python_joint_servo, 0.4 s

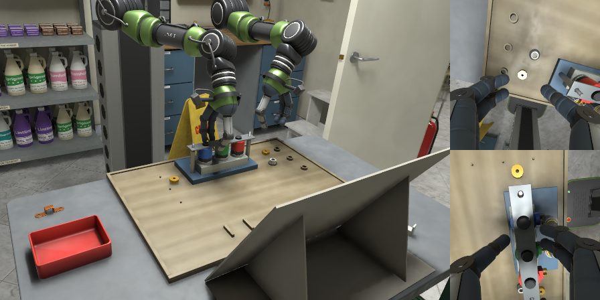R joints -25 23 66 -24 -59 -150, 613 -27 104, -6 -12 -99, -100 1 6, 42, tips 0 -30 145, 12 29 146, -12 29 147. L joints 1 20 74 37 -88 99, 603 168 123, -1 4 -100, 16 -99 -4, 45, tips 0 31 145, 12 -31 147, -12 -31 147. Torso joints 842. Base. Camera 1354 -480 523, -74 49 -45, 52 85 7
right.servo_j([-0.438, 0.400, 1.157, -0.411, -1.037, -2.621])
right.gripper.move(0.042)
right.move_thumb(0.000, -0.030, 0.145)
right.move_index(0.012, 0.029, 0.146)
right.move_middle(-0.012, 0.029, 0.147)
left.servo_j([0.016, 0.352, 1.287, 0.651, -1.533, 1.727])
left.gripper.move(0.045)
left.move_thumb(0.000, 0.031, 0.145)
left.move_index(0.012, -0.031, 0.147)
left.move_middle(-0.012, -0.031, 0.147)
torso.move(0.842)
base.move(0.000, 0.000, 0.000)

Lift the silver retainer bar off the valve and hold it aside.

right.servo_j([-0.438, 0.400, 1.157, -0.407, -1.035, -2.631])
right.gripper.move(0.032)
right.move_thumb(0.000, -0.025, 0.145)
right.move_index(0.012, 0.025, 0.147)
right.move_middle(-0.012, 0.023, 0.147)
left.move_index(0.012, -0.031, 0.146)
